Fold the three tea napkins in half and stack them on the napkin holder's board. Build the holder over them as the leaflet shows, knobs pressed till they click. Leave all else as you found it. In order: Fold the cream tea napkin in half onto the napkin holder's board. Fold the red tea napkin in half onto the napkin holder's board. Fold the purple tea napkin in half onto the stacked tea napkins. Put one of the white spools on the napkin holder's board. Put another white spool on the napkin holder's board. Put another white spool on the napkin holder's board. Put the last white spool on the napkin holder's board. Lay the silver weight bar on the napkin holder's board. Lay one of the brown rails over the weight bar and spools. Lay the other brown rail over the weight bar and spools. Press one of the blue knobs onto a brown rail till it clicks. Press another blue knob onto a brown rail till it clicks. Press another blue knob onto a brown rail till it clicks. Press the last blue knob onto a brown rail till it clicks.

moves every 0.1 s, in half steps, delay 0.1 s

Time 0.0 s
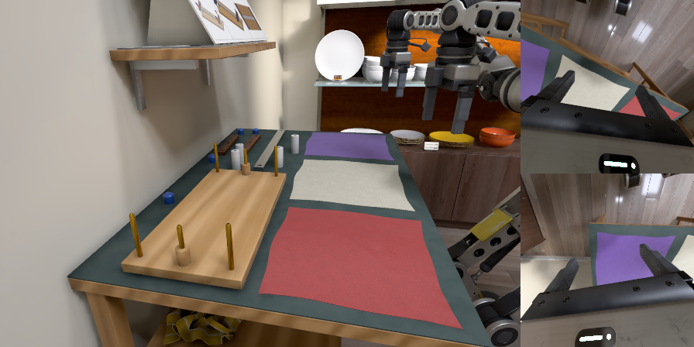C523 R607546524500600500502500400110e669494562 L597547425500600500502500400110e626505360

hold
E510492
E534474
E563452
E580438
E576441
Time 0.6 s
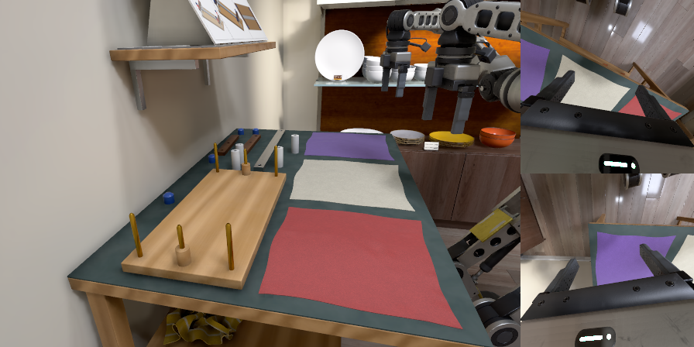C523 R607546524500600500502500400110e669494562 L597547425500600500502500400110e626505360

E552460
hold
hold
hold
hold
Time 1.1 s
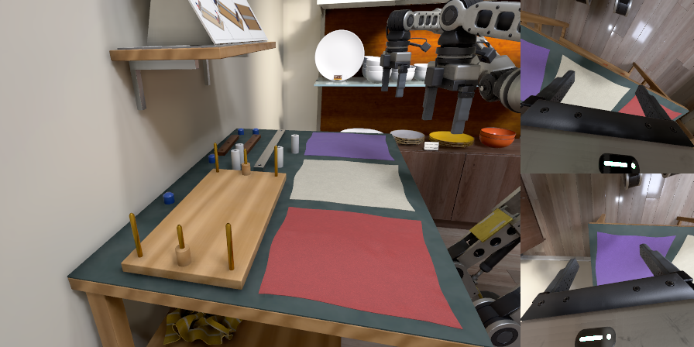C523 R607546524500600500502500400110e669494562 L597547425500600500502500400110e626505360

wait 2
E498498
E486481
E467454
E448428
E441419
E451433
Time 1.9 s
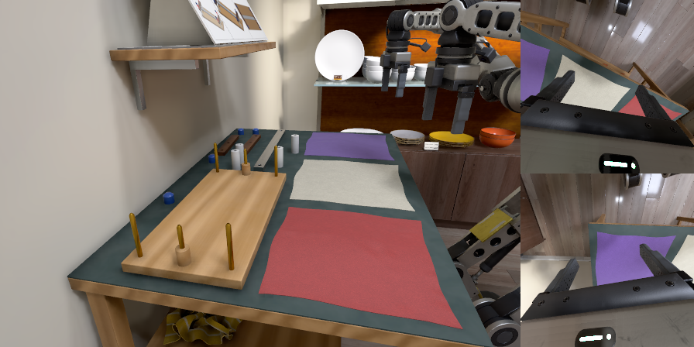C523 R607546524500600500502500400110e669494562 L597547425500600500502500400110e626505360

hold
hold
hold
hold
hold
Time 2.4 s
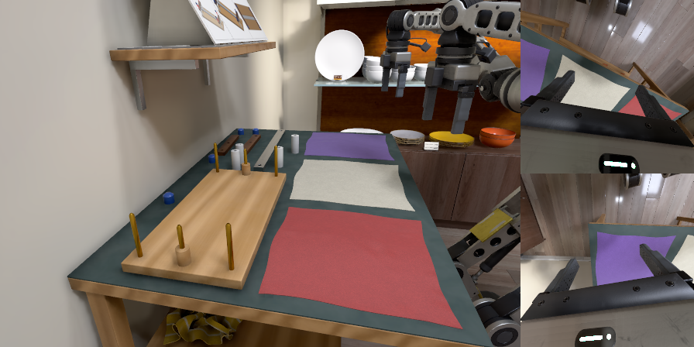C523 R607546524500600500502500400110e669494562 L597547425500600500502500400110e626505360

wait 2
E500505
E500524
E500555
E500589
E500618
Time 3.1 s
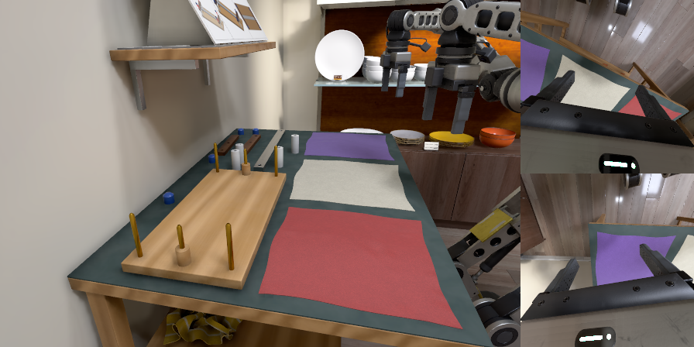C523 R607546524500600500502500400110e669494562 L597547425500600500502500400110e626505360

E500638
E500647
E500643
E500627
E500600
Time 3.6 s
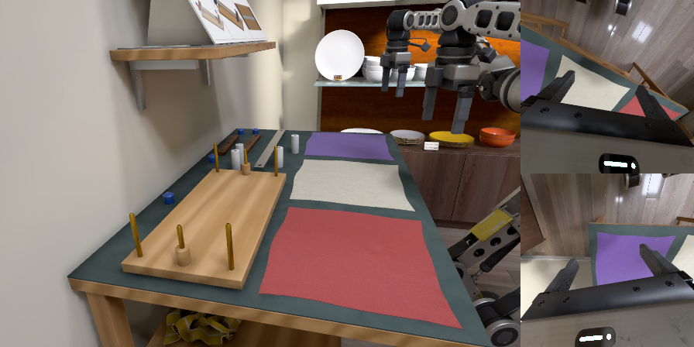C523 R607546524500600500502500400110e669494562 L597547425500600500502500400110e626505360

E500564
hold
hold
hold
hold
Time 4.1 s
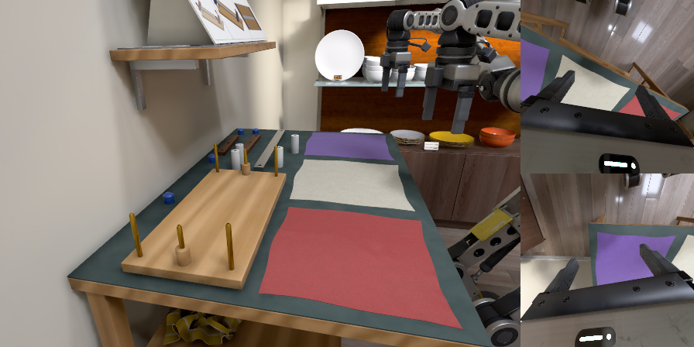C523 R607546524500600500502500400110e669494562 L597547425500600500502500400110e626505360

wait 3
B500500504
B500500513
B500500525
L500500498 B500500537
R500500498 B500500547
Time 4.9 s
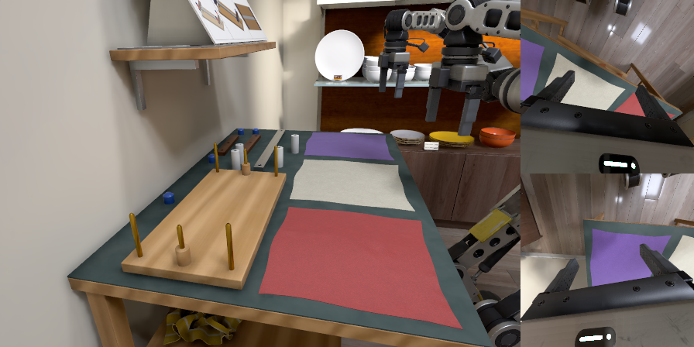C523 R602546518500600500509500400110e661494560 L599547419500600500509500400110e632505355

R498500498 B500500557
B500500565
L500500498 B500500571
B500500575
R500500498 B500500578
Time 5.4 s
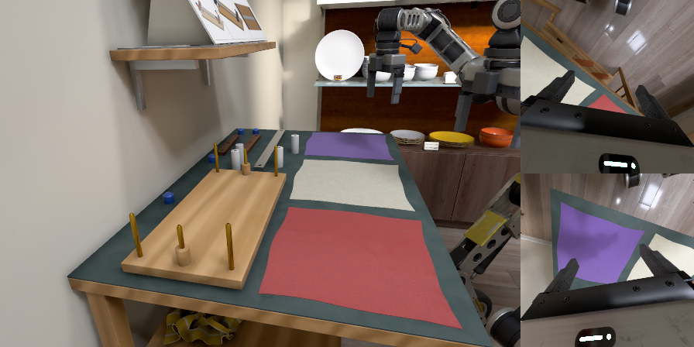C523 R588546493500600500533500406110e635493548 L609547396500600500533500406110e656505342

B500500579
B500500577
B500500574
B500500569
B500500562
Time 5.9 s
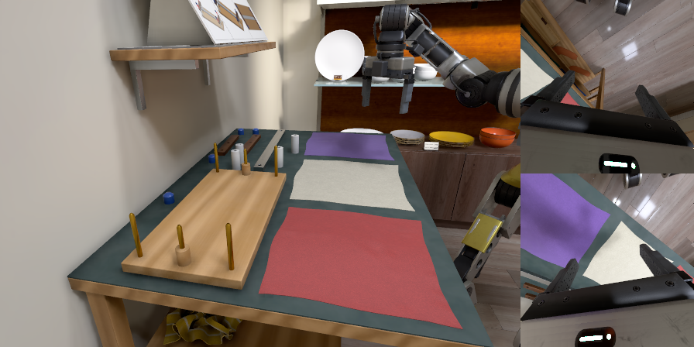C523 R580546461500600500558500419110e609493526 L627547373500600500558500419110e688505336

B500500554
R501500503 B500500545
L499500502 B500500534
R499500502 B500500522
R499500502 B500500510
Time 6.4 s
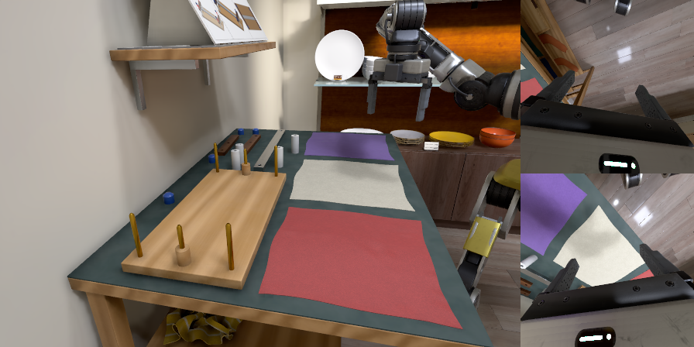C523 R579546443500600500570500429110e598493513 L639547364500600500570500429110e705505336

L499500502 B506500502
B518500499
B534500499
R497502498 B547500500
B555500500
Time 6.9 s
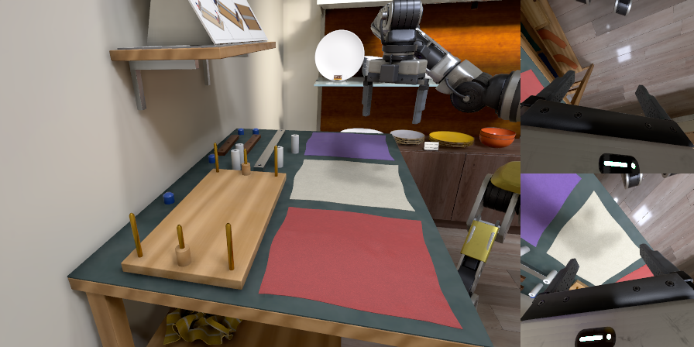C523 R570546434500600500570500429110e589494504 L630547355500600500570500429110e696505327

B559500500
B559500500
B554500500
B545500500
B532500500
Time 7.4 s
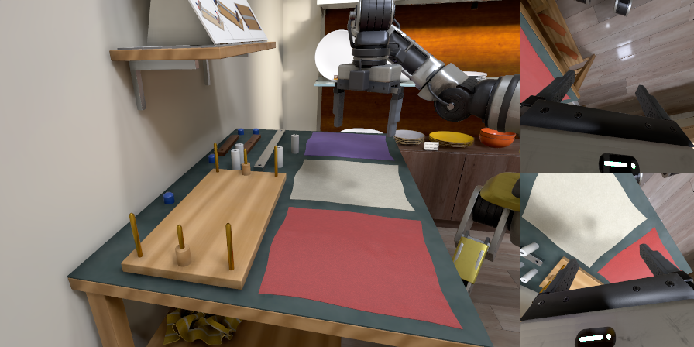C523 R549546413500600500570500429110e568494483 L609547334500600500570500429110e675505306

B517500500
B505500498
B500500491
B502500482
B505500472
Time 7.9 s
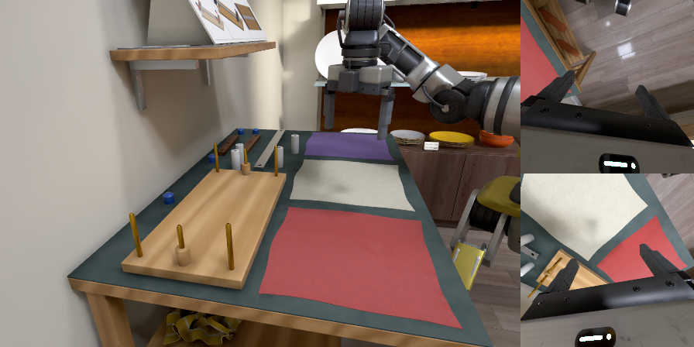C523 R545546413500600500568500427110e566494482 L604547333500600500568500427110e668505303

R499502502 B507500463
L499500502 B509500454
B510499446
R500500500 B511499439
B512499433
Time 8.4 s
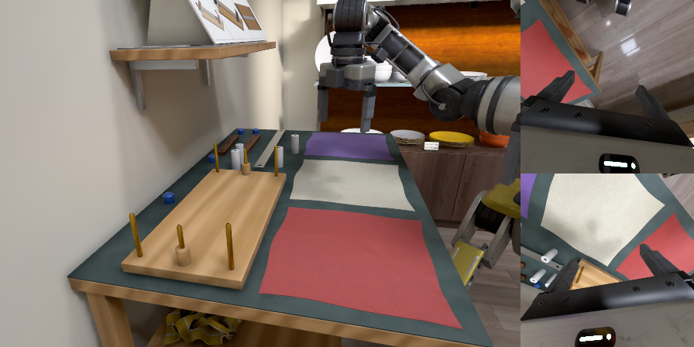C523 R543546431500600500554500416110e576494496 L586547342500600500554500416110e644505301

B513499428
L498500499 B513499423
R499500502 B514499420
B514499419
B514499419
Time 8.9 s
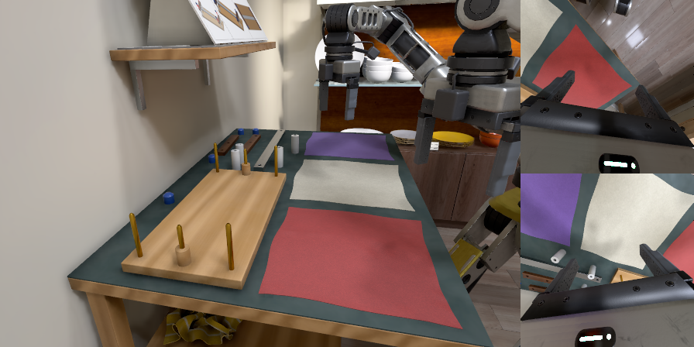C523 R547546461500600500528500404110e597494513 L562547362500600500528500404110e606505307

B514499419
B514499420
B513499424
B513499428
B512500433
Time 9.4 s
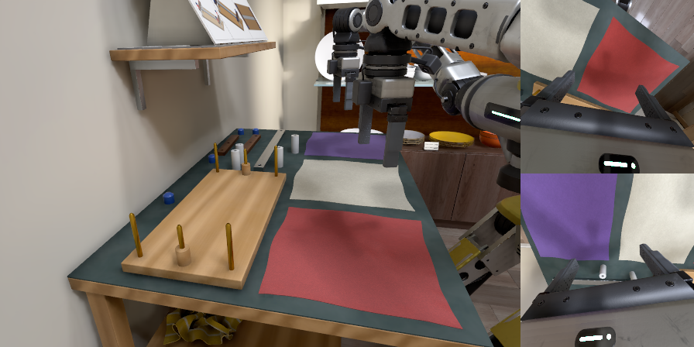C523 R559546488500600500499500400110e622494523 L546547389500600500499500400110e572505323

B511500439
B509499446
B508499454
B506500463
R499500498 B505500472
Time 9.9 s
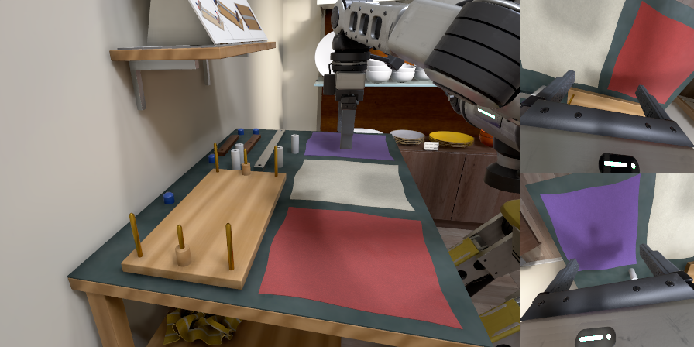C523 R571546503500600500480500402110e640494526 L539547409500600500480500402110e552505339

L501500497 B503500481
R497500499 B502500491
hold
L499500498
hold
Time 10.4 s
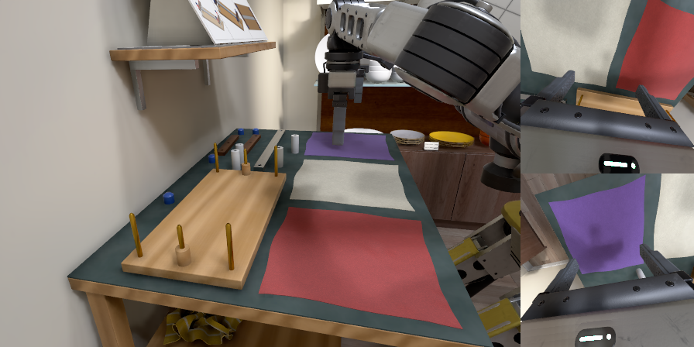C523 R573546505500600500477500403110e642494526 L538547412500600500477500403110e549505342

hold
B502500500
B512500500
B527500500
B538500500
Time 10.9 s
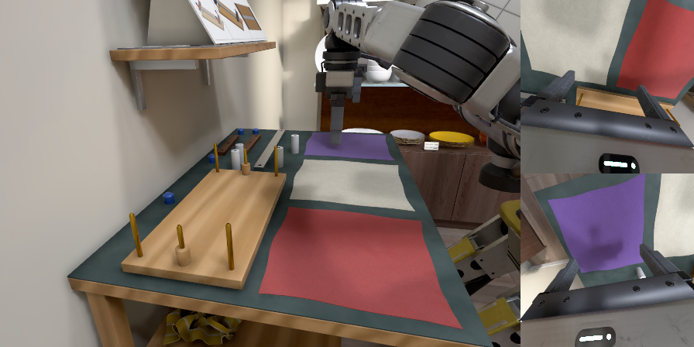C523 R569546506500600500477500403110e638494527 L534547413500600500477500403110e544505343

B537500500
B524500500
hold
hold
hold
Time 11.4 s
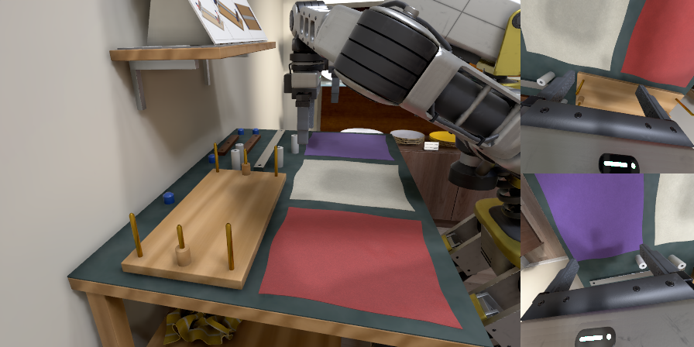C523 R558546509500600500477500403110e627494529 L523547416500600500477500403110e533505346

hold
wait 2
E500494
E500474
E500442
E500407
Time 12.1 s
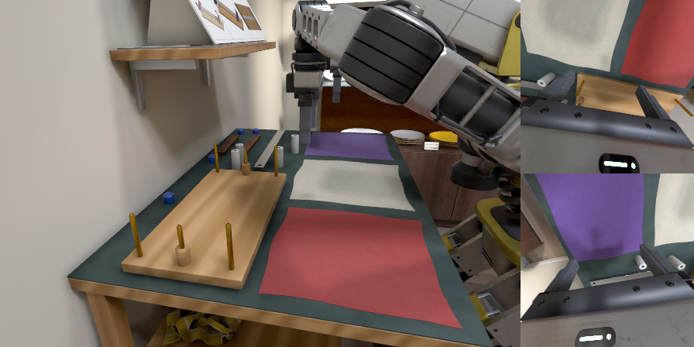C523 R558546509500600500477500403110e627494529 L523547416500600500477500403110e534505346

E500379
E500363
E500360
E500372
E500397
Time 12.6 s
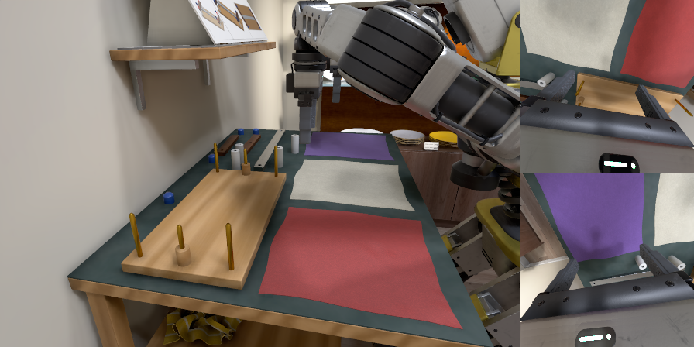C523 R558546509500600500477500403110e627494529 L523547416500600500477500403110e534505346

E500433
hold
hold
hold
hold
